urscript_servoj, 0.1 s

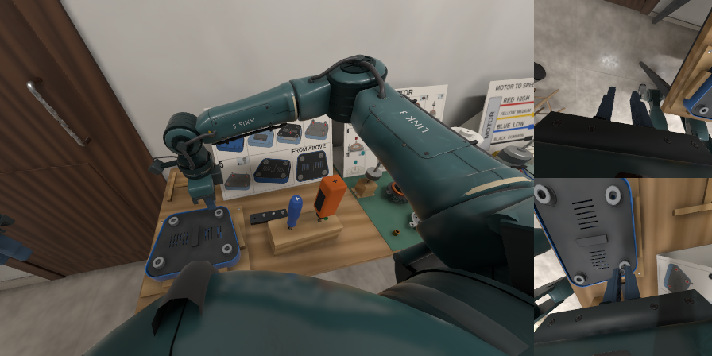R joints 98 11 -104 93 -82 78 -6, 420 19 116, 0 0 -100, 100 -5 0, 8. L joints 118 78 -121 108 94 -86 -158, 399 402 145, 0 1 -100, -12 -99 -1, 27. Torso joints 352. Base. Head -19 46. Camera 106 -27 501, 66 -23 -72, -33 -94 0
servoj([1.7191, 0.1842, -1.8126, 1.6312, -1.4321, 1.3542, -0.1029]) # right
rq_move(237) # right
servoj([2.0609, 1.3562, -2.1069, 1.8928, 1.6433, -1.4929, -2.7600]) # left
rq_move(192) # left
set_torso([0.352])
set_base([0.000, 0.000, 0.0000])
set_head([-0.3376, 0.7991])

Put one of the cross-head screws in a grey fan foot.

servoj([1.6995, 0.0263, -1.7872, 1.4517, -1.4169, 1.3749, -0.1198]) # right
rq_move(254) # right
set_head([-0.3356, 0.7983])
